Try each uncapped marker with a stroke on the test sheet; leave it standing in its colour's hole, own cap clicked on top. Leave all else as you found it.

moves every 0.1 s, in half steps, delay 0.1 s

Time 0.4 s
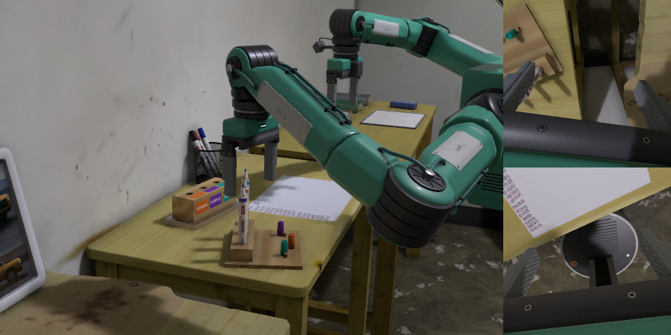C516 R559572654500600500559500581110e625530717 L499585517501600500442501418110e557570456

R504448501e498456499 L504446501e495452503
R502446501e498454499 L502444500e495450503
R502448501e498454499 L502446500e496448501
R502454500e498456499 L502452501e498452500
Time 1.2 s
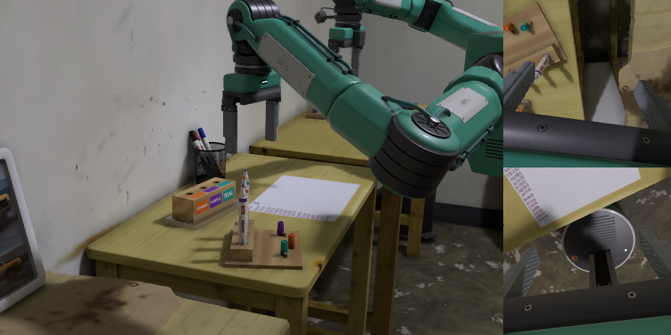C516 R559552654500600500559500581110e626512717 L500566517501600500442501418110e556551456

R502460500e498462499 L502460501e498458500
R502460500e498462499 L504458501e498458500
R504462501e498464499 L504460501e498460500
R504464501e498466500 L504462499e498462500
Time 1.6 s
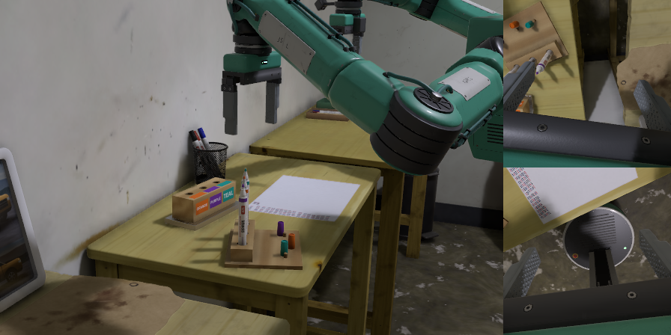C516 R559544654500600500559500581110e626503717 L499557517501600500442501418110e556543456

R504468501e496468501 L502466501e500462500
R504478501e496474501 L502478501e502468500
hold
L504498499
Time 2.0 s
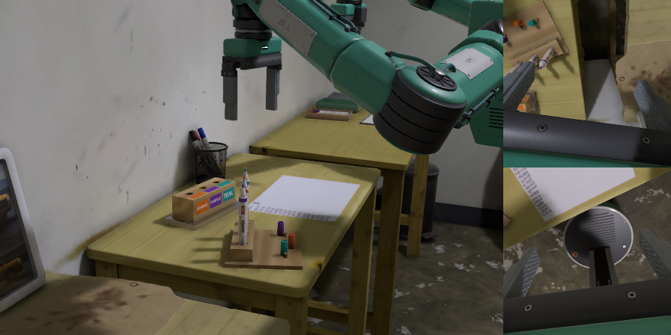C516 R559539654500600500559500581110e626496718 L499552518501600500442501418110e557536456

R502498500
hold
hold
L514510525511512502460
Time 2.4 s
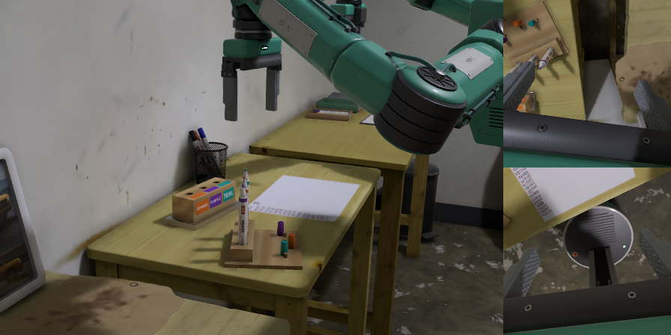C516 R559539654500600500559500581110e625496718 L499552517501600500442501418110e557536456

L528526555523528503460
L544540582535542508460
L555548600543550514460
L557554610544554522474e540548486
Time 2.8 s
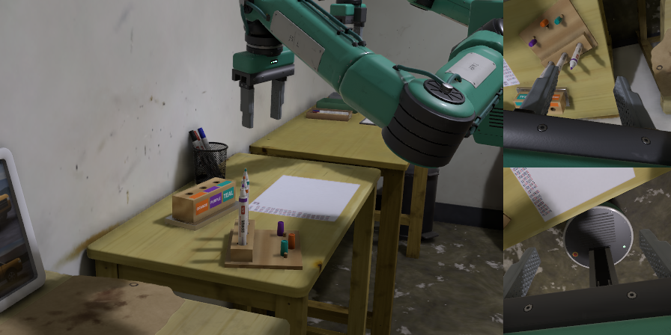C516 R559539654500600500559500581110e625496718 L505559530499598519426511434051e560540455

L556560612543556527500e540546488
L547566608541554533500e539546493
L538570606537552542500e536544495
L527578603531548550500e526532498
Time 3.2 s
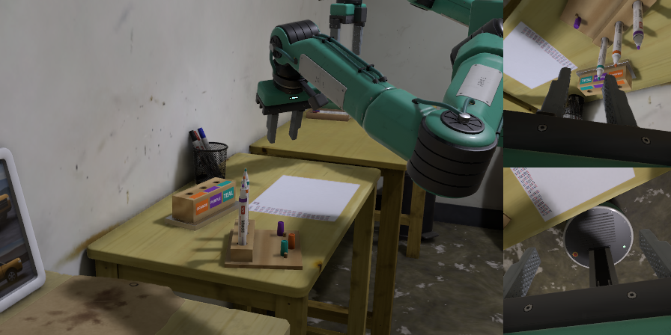C516 R559539654500600500559500581110e625496718 L515572553492587548405507471036e568550453

L515580595522542556500
L503578580513534561500
L495572565502526561500
L491562549495520557500
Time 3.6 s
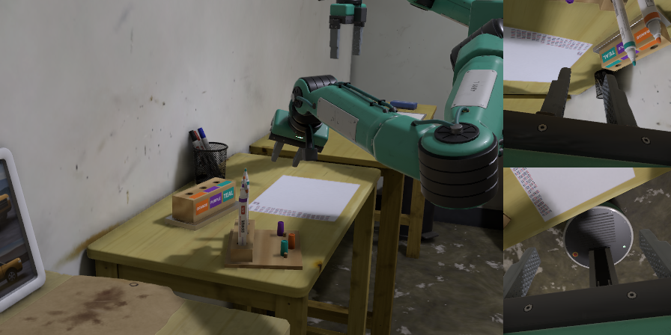C516 R559539654500600500559500581110e625496717 L517589571475574563405470497036e571554452

L489554538488516554500
L486546528482514554500e467518524
L487540522478510553500
L485534516472510554500
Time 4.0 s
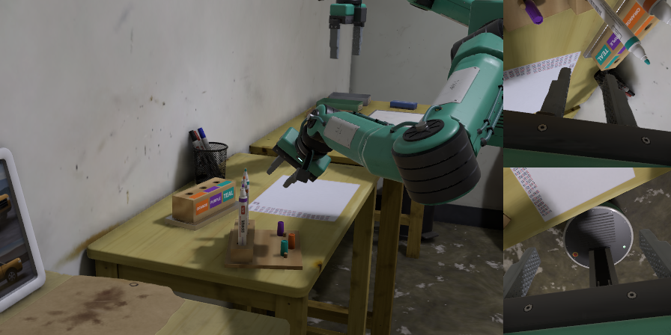C516 R559539654500600500559500581110e625496717 L515600579456566560423437513036e564554456

L484530512464510556500
L485526506456510558500
L486522501447510562500
L486514495437512564500e501564539
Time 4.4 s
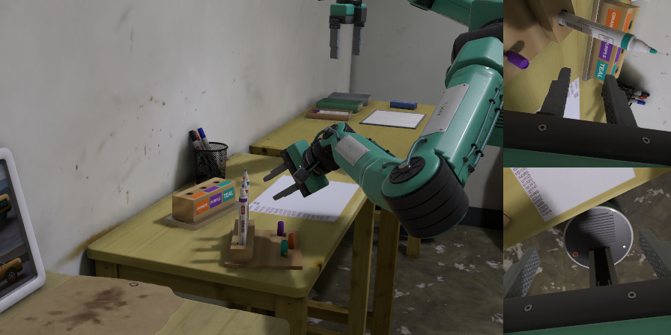C516 R559539654500600500559500581110e625496717 L511607581434558547455419538036e563569463

L487506489431514564500e496548534
L490498484424516561500e490530527
L493492481421518558500
L498486482419520555500
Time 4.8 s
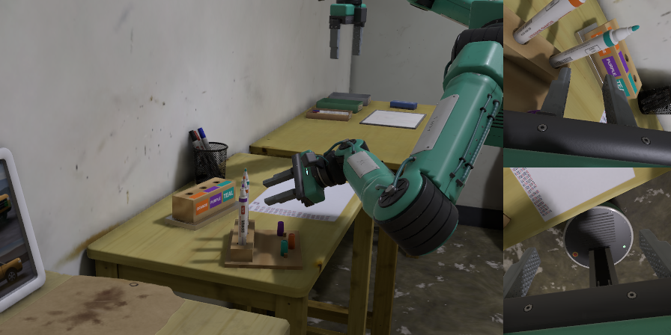C516 R559539654500600500559500581110e625496717 L508609578415543530496439579036e563579469

L502486481421520548500
L502486483429518538500
L503488485443514528500
L502492491469508516500
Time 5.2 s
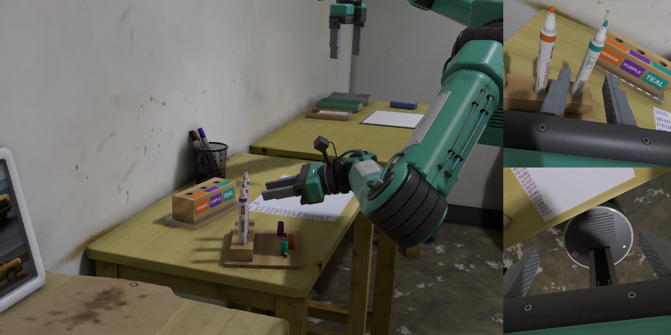C516 R559539654500600500559500581110e625496717 L508606575407529523521490597036e559576470

L501496498489502507500
L502498501498500500500
hold
hold
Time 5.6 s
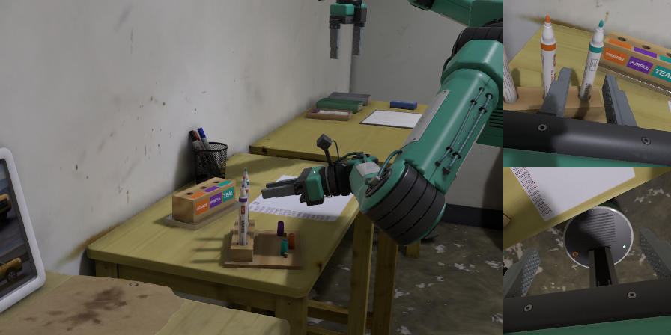C516 R559539654500600500559500581110e625496717 L508606574406526523524500597036e558575470

hold
hold
L504496501
L506496501
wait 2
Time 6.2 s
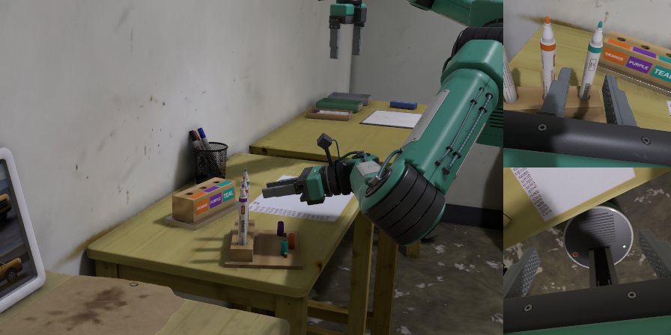C516 R559539654500600500559500581110e625496717 L508606574406527523524500597036e558575470

hold
L493506504
L481518509
L468534514502500500500
L459542518
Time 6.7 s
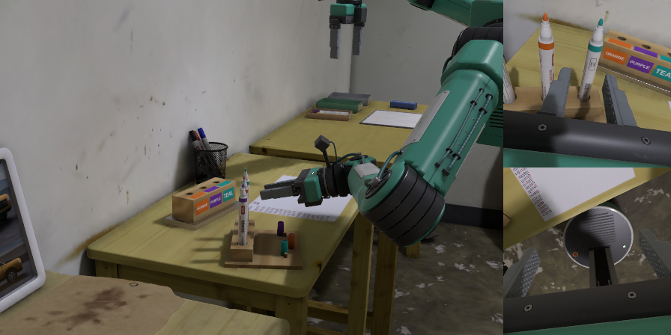C516 R559539654500600500559500581110e625496717 L506608575406526523524500597036e558576471

L455540517
L459530516
L472518511
L483506506
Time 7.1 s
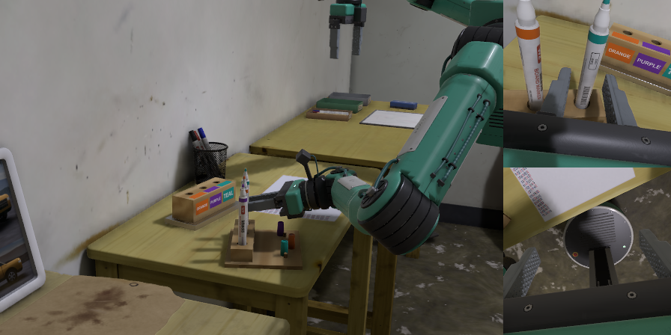C516 R559539654500600500559500581110e625496717 L497616578406527523524499597036e557581475

L492500502
hold
hold
hold
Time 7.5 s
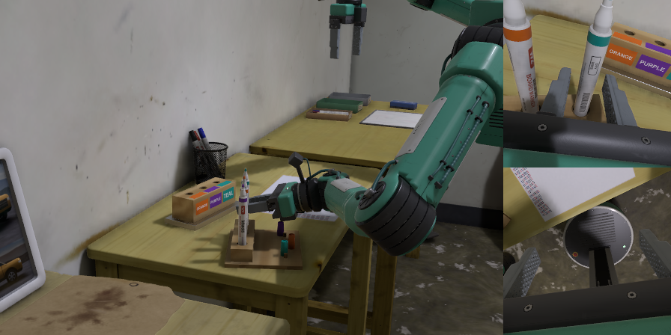C516 R559539654500600500559500581110e625496717 L494618579406527523524499597036e557582477

R501504504498500500460 L504496501502502500464
R500510508499500502460 L504494501
R497522515497500503460 L502484500500500500500
R493534522495500505460 L502470500
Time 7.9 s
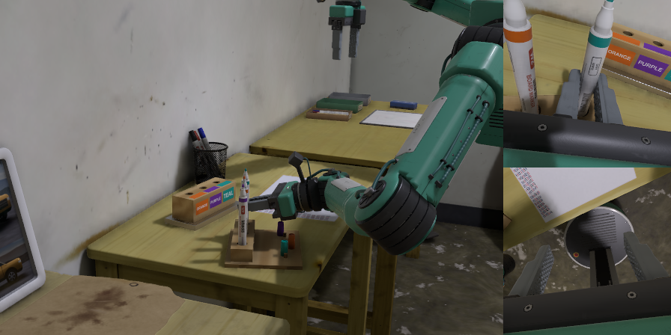C516 R558540655499600499559501581067e626497718 L495617579407527524525498597015e557581476

R489546530491500506460 L502448501
R486556534489500507462 L505434505502500500500
R485568539488500509500 L508434525519500493500
R482576545488500509500 L512446549542502486500
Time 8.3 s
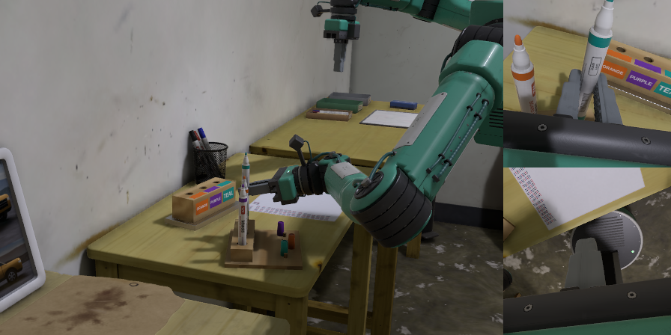C516 R555551662495600493559508580000e629505723 L495606580407527524524497597015e554578475

R479584550486500512500 L517474578562502475500
R475590551486500512500e531562525 L521498596576500465500
R476598553486500512500 L521512604581496460500
R476600553486500512500 L523512604582492457500
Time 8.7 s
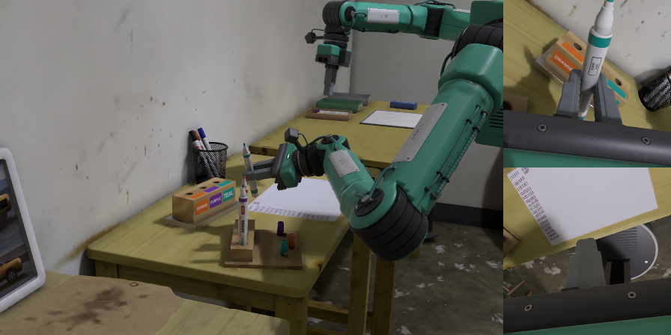C516 R550570672488598483558520579000e635518729 L498602597413531538518449584015e556587482

R477604551486500512500 L522512602579490454500
R477604549486500512500 L522514602577488451500
R480606546486500510500 L521514602576486447500
R481602542488500509500 L521514602573486445500
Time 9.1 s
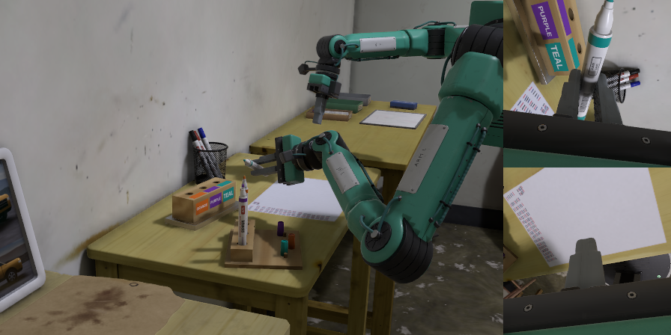C516 R545592683481595473555533577000e641533732 L502606618421536550487411543015e565606501

R484598535492500508500 L521514602571484444500
R486592528494500508500 L520514600566484443500
R491586521493500506500e497546488 L520514598564482439500
R494580516 L522514600563482435500
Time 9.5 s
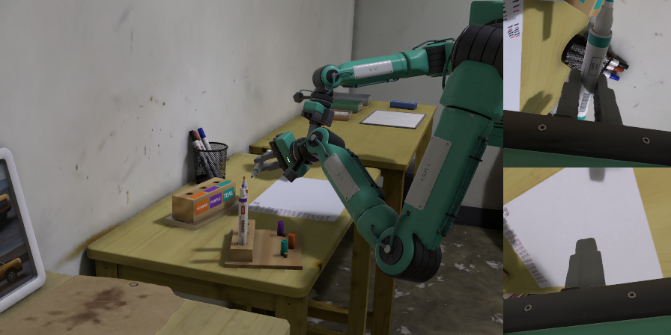C516 R541613690476591467553540574000e643547731 L505609640430539560446416493015e576619524

R496570507499502502500 L522514598560480434500
R500564502 L521516596558478433500
R502550500 L519522586554474433500
R501540498 L517528572549474439500
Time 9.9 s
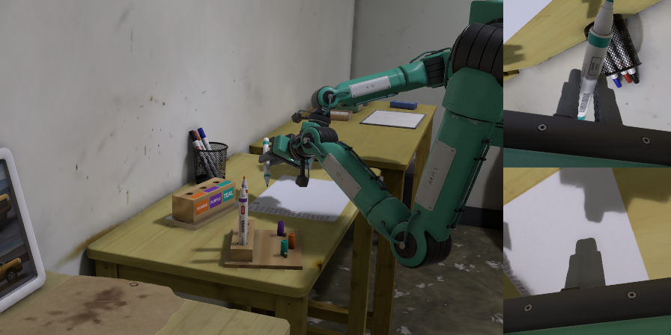C516 R541628692475591466553542573000e643555729 L509613660440544567420462454015e590624550

R501526496 L513528544538478452500
R501516498 L507524521525482467500e530494538
R500504498 L503512505513490485500e508496515
L500504500e497498503
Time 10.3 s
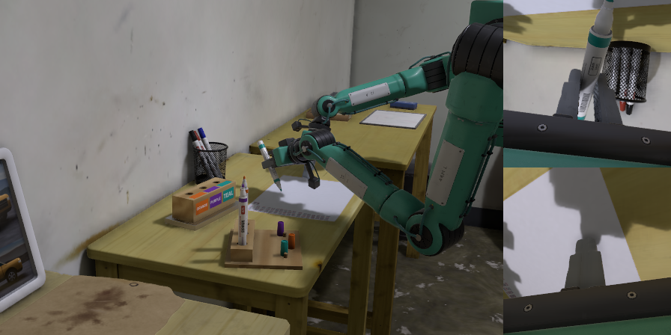C516 R541633692475591466553542573000e642558727 L511618669444545569422500437015e601622566

L500498498500500500500e494498501
hold
hold
L501498498
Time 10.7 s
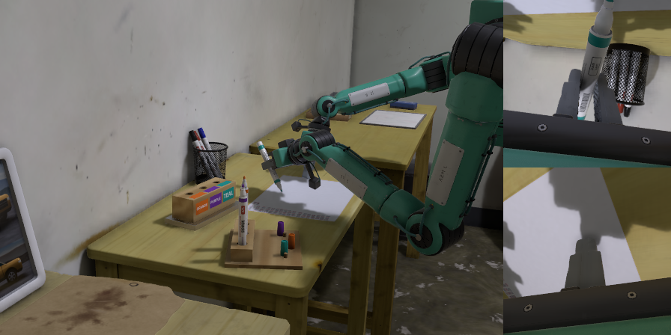C516 R541633692475591466553542573000e642558727 L511619669444545569423501437015e601622566

R501496498 L501498496
R503496495 L499498494
L499498496
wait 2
R500500500
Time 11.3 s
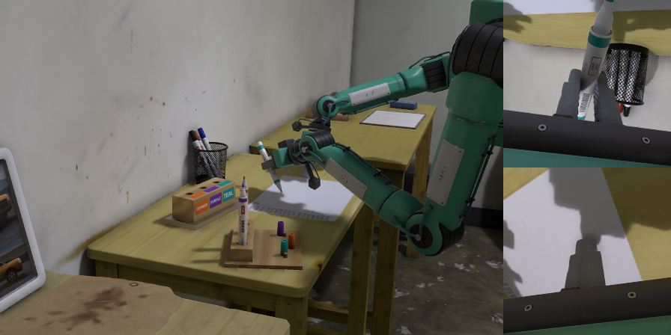C516 R541633692475591466553542573000e642558727 L511619669444545569423501437015e601622566

R500504498
R501508498
R501510498
R501510498
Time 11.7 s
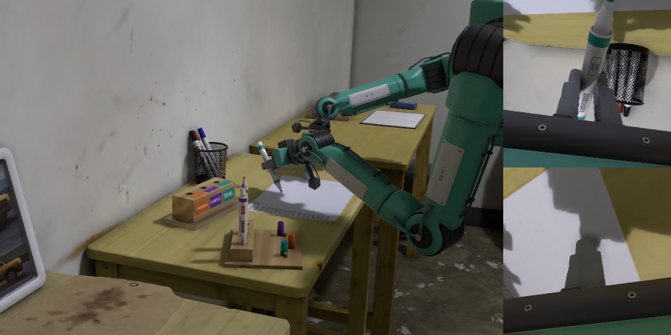C516 R541634692475591466553542573000e642558727 L511619669444545569423501437015e601622566

R501510498
R501498498
hold
hold
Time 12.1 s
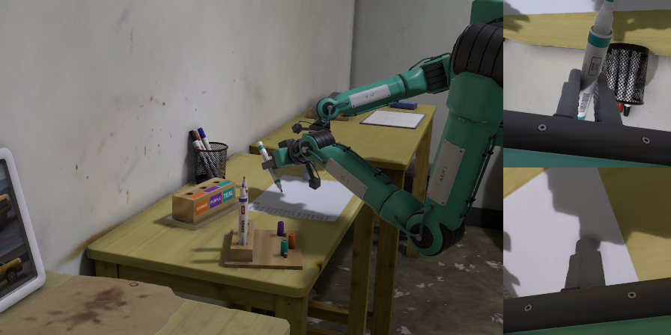C516 R541635692475591466553542573000e642559727 L511619669444545569423501437015e601622566

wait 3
R501500498
R501502498
hold
hold
L500500498
L500504498
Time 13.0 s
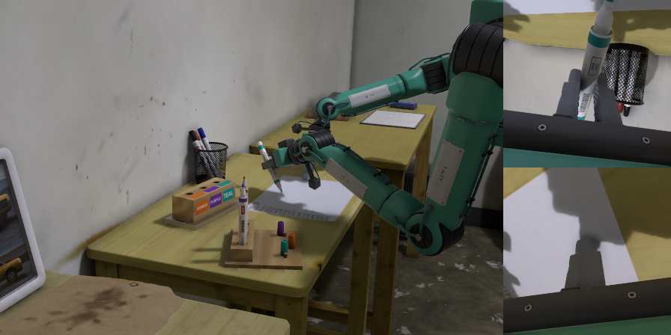C516 R541635692475591466553542573000e642559727 L511619669444545569423501437015e601622566

L501508498
L501510498
L501510498
L500510498
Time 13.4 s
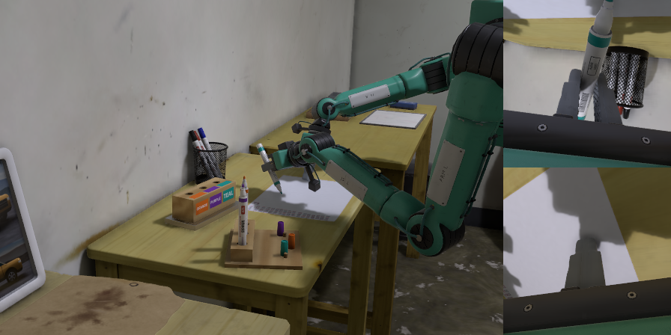C516 R541635692475591466553542573000e642559727 L511620669444545569423501437015e601622565

L500510498
L500510498
L501506498
L501502498
